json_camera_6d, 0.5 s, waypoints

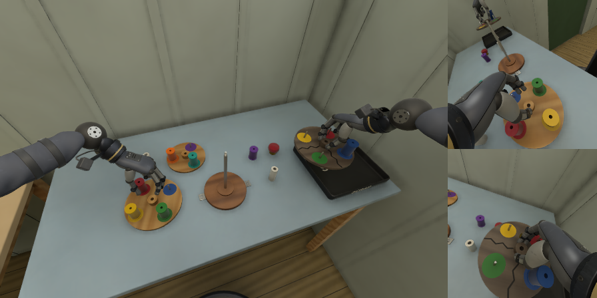R 331 -25 647, -31 67 67, -15 -73 67, 22, tips 15 27 124, 23 63 125, 6 66 126, -10 42 56, -22 42 51. L -237 130 622, 4 86 50, -99 10 -9, 42, tips 15 -18 124, 24 -75 125, 6 -75 125, -10 -40 66, -21 -39 59. Base. Head 0 48. Camera 629, 0 -67 -74
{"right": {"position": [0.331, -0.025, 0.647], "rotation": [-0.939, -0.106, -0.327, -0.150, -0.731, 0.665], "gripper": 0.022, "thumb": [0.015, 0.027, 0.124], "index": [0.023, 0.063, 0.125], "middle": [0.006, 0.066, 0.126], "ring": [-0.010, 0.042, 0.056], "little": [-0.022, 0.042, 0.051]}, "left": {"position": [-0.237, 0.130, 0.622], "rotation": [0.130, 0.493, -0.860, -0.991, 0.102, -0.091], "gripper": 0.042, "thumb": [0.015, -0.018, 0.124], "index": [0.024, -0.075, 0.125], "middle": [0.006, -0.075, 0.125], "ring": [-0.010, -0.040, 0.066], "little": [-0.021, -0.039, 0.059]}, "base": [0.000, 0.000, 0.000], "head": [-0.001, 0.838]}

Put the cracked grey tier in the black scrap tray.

{"right": {"position": [0.434, -0.009, 0.705], "rotation": [-0.944, -0.116, -0.310, -0.126, -0.739, 0.662], "gripper": 0.007, "thumb": [0.017, 0.049, 0.117], "index": [0.022, 0.054, 0.122], "middle": [0.005, 0.053, 0.121], "ring": [-0.011, 0.042, 0.056], "little": [-0.021, 0.042, 0.051]}, "left": {"position": [-0.237, 0.130, 0.621], "rotation": [0.130, 0.494, -0.860, -0.991, 0.102, -0.091], "gripper": 0.042, "thumb": [0.015, -0.018, 0.124], "index": [0.024, -0.075, 0.125], "middle": [0.006, -0.075, 0.125], "ring": [-0.010, -0.040, 0.065], "little": [-0.021, -0.039, 0.060]}, "base": [0.000, 0.000, 0.000], "head": [-0.001, 0.837]}
